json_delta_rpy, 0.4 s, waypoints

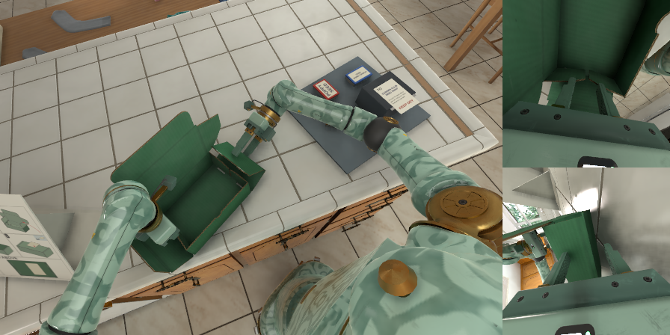R 539 -144 970, -5 92 -38, 2 -38 -92, 64. L 506 141 1004, 2 -1 -100, -100 -6 -2, 40. Base. Camera 236 65 1648, 33 -27 -91, -71 -71 -5

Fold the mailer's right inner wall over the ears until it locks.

{"right": {"position": {"x": -0.3, "y": 15.7, "z": 18.4}, "rotation": {"roll": -6.2, "pitch": -0.9, "yaw": 0.1}, "grip": 0.45}, "left": {"position": {"x": 0.7, "y": 0.0, "z": -8.1}, "rotation": {"roll": 0.4, "pitch": 0.5, "yaw": 0.0}}, "base": {"forward": 0.0, "left": 0.1, "turn_left": 0.0}}
